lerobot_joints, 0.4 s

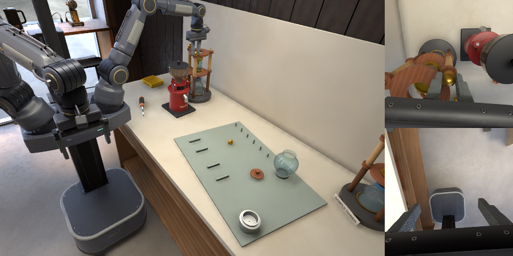R joints -33 38 -14 75 -10 76 25, 510 -57 318, 0 0 -100, 0 -100 0, 110. L joints 100 16 10 64 -2 81 -95, 42 707 331, 0 0 -100, -8 -100 0, 25. Torso joints 578. Base. Camera 1094 -131 781, -62 50 -60, 60 80 4
{"right_j1.pos": -33.0, "right_j2.pos": 38.2, "right_j3.pos": -13.7, "right_j4.pos": 74.5, "right_j5.pos": -10.5, "right_j6.pos": 75.9, "right_j7.pos": 24.8, "right_grip.pos": 100, "left_j1.pos": 99.5, "left_j2.pos": 15.6, "left_j3.pos": 9.7, "left_j4.pos": 63.7, "left_j5.pos": -2.3, "left_j6.pos": 80.7, "left_j7.pos": -95.3, "left_grip.pos": 22, "t1.pos": 578.0, "forward.pos": 0.0, "left.pos": 0.0, "turn_left.pos": 0.0}

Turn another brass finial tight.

{"right_j1.pos": -33.0, "right_j2.pos": 38.2, "right_j3.pos": -13.7, "right_j4.pos": 74.5, "right_j5.pos": -10.5, "right_j6.pos": 76.0, "right_j7.pos": 24.8, "right_grip.pos": 100, "left_j1.pos": 102.6, "left_j2.pos": 15.9, "left_j3.pos": 14.4, "left_j4.pos": 63.6, "left_j5.pos": -4.1, "left_j6.pos": 80.9, "left_j7.pos": -140.2, "left_grip.pos": 36, "t1.pos": 578.0, "forward.pos": 0.0, "left.pos": 0.0, "turn_left.pos": 0.0}
